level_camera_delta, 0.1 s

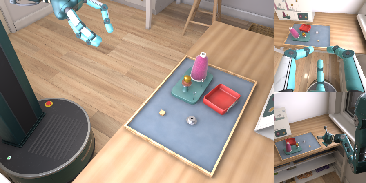R -103 355 555, 67 64 -37, -70 39 -60, 44, tips 0 -31 153, 26 15 152, -26 15 152. Base. Camera 1368, 0 72 70, 100 1 0

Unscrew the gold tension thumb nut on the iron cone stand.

R500500500500500500499t500500500i499500500m501500500 B508500500
